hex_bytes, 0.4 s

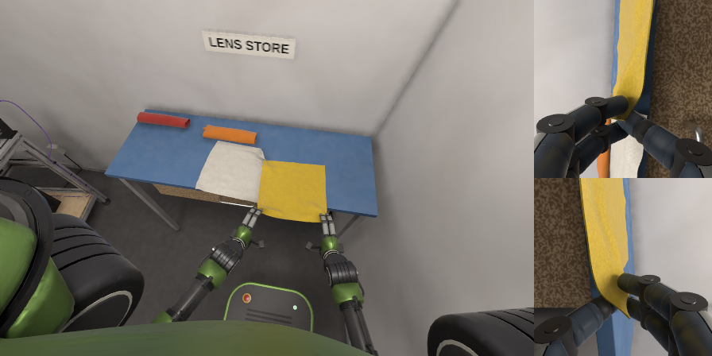R 216 806 310, 0 13 99, 0 -99 13, 0, tips 0 -5 146, 12 4 147, -12 4 148. L -37 806 335, 42 13 90, -6 99 -12, 0, tips 0 4 145, 12 -4 147, -12 0 146. Base. Camera 1670, 0 86 52, 100 0 0

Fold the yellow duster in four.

7ED9808929BD7E48DBFFF8008008008008008008008008007A3674890652798723FFF800800800800800800800800800800800800
